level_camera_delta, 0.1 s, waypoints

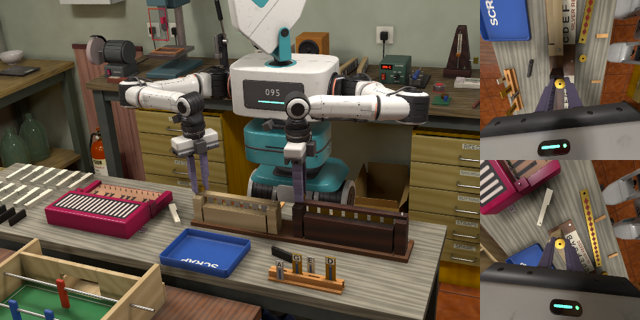R -178 788 1575, 0 100 0, 88 0 48, 24. L 107 768 1444, 0 100 0, 31 0 95, 25. Base. Camera 906, -3 41 91, 100 8 0

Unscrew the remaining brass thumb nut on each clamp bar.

R500501499500397499476 L500501500500398501475 B500500500
